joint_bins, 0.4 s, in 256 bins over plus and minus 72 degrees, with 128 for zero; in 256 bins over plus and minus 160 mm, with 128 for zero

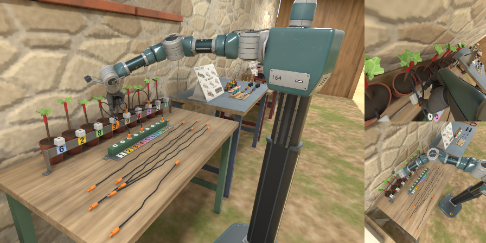R joints 81 72 -112 52 -109 80 -56, 389 -712 173, 4 -4 -100, -71 -70 0, 10, tips 15 29 124, 15 65 125, 7 43 70, -10 41 61, -21 39 56. Torso joints 827. Base. Camera 926 284 558, -68 -63 -37, -70 71 6

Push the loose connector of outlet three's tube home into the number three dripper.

128 128 128 128 128 128 127 25 128 128 128 128 128 128 128 128 129 128 128 131 128 128 129 128 128 128 128
